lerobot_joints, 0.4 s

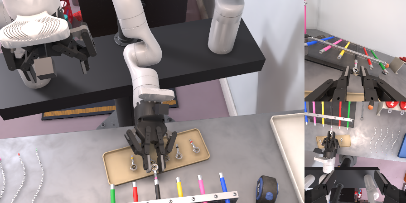R joints -10 15 -44 74 10 95 148, 421 -185 1155, 0 0 -100, 0 -100 0, 85. L joints 85 61 29 123 -58 -61 -33, 521 -30 897, 98 -13 -14, -8 -94 33, 25. Camera 836 -104 1609, -56 13 -82, 23 97 -1
{"right_j1.pos": -10.2, "right_j2.pos": 14.6, "right_j3.pos": -43.8, "right_j4.pos": 74.0, "right_j5.pos": 10.0, "right_j6.pos": 95.4, "right_j7.pos": 148.3, "right_grip.pos": 100, "left_j1.pos": 84.6, "left_j2.pos": 60.9, "left_j3.pos": 28.6, "left_j4.pos": 122.9, "left_j5.pos": -57.9, "left_j6.pos": -60.9, "left_j7.pos": -33.0, "left_grip.pos": 29}

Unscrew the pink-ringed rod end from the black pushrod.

{"right_j1.pos": -10.3, "right_j2.pos": 14.5, "right_j3.pos": -43.8, "right_j4.pos": 74.1, "right_j5.pos": 10.0, "right_j6.pos": 95.3, "right_j7.pos": 148.4, "right_grip.pos": 100, "left_j1.pos": 96.2, "left_j2.pos": 67.8, "left_j3.pos": 45.5, "left_j4.pos": 123.3, "left_j5.pos": -55.7, "left_j6.pos": -46.5, "left_j7.pos": -12.7, "left_grip.pos": 29}
